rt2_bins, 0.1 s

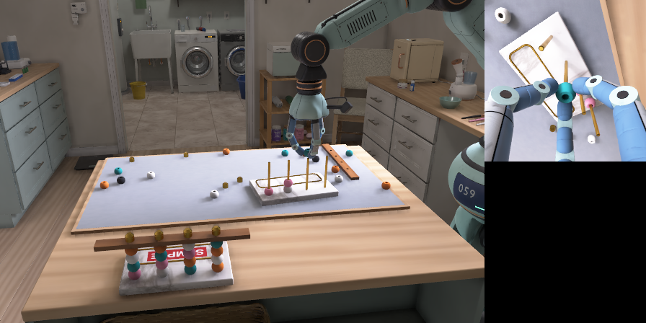R 572 -143 136, -3 1 -100, 95 32 -3, 18, tips 0 -17 147, 16 9 146, -14 8 147. Base. Camera 1140 684 516, -39 -84 -38, -91 43 -1

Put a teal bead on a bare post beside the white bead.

0 128 128 126 128 128 128 249 128 128 128 128 128 128 128 128 128 128 128 128
